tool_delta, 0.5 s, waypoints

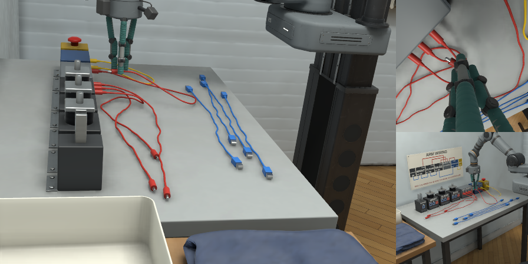R -167 403 1414, 1 100 -1, -23 1 97, 18. Base. Camera 495, 4 37 93, 99 -10 0

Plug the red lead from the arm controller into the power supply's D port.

R526531537499501521495
